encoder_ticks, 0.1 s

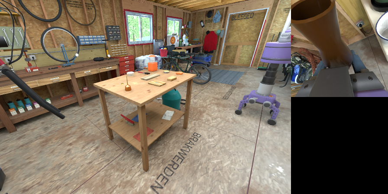R joints -32 25 3 21 -8 -12 46, 693 388 972, 70 46 -54, 8 -81 -58, 64. Torso joints 265. Base. Camera 26 -2607 1289, -67 61 -42, 69 72 -5
1686,2336,2078,2284,1957,1911,2569,64,265,0,0,2048

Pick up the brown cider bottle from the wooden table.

1726,2354,2060,2266,1875,1906,2738,54,265,0,0,2048
